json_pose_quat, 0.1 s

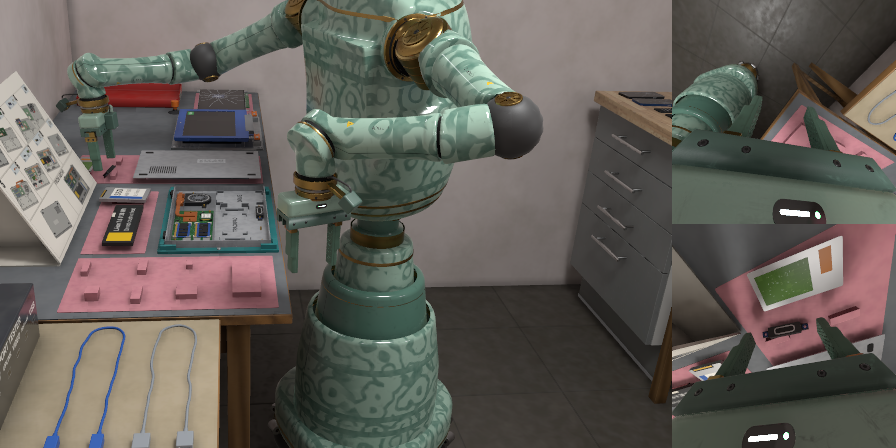R 525 -419 839, -9 5 -99, -50 -87 0, 86. L 349 360 895, 0 -1 -100, 100 0 0, 60. Base. Camera 853 1350 1446, -44 -80 -40, -89 46 5
{"right": {"position": [0.525, -0.419, 0.839], "rotation": [0.014, -0.965, 0.257, 0.048], "gripper": 0.086}, "left": {"position": [0.349, 0.360, 0.895], "rotation": [0.000, 0.706, 0.708, -0.003], "gripper": 0.060}, "base": [0.000, 0.000, 0.000]}

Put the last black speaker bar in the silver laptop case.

{"right": {"position": [0.526, -0.418, 0.835], "rotation": [0.012, -0.965, 0.257, 0.045]}}
